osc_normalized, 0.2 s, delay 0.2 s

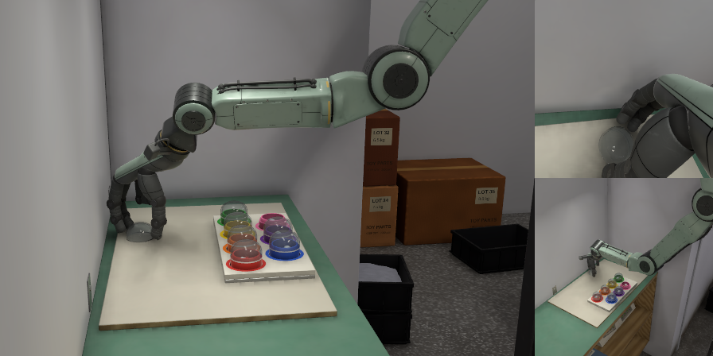R 692 -283 33, 0 0 -100, 57 -82 0, 60, tips 20 17 149, 31 96 151, 8 96 150, -13 49 79. Base. Camera 906 919 464, -35 -90 -27, -93 36 1

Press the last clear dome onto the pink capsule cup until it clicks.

[0.000, 0.000, 0.000, 0.000, 0.000, 0.000, -0.03, 0.000, 0.000, 0.000, 0.000, -0.006, 0.000, 0.000, -0.008, 0.000, 0.000, 0.000, 0.000, 0.000, 0.000, 0.000]
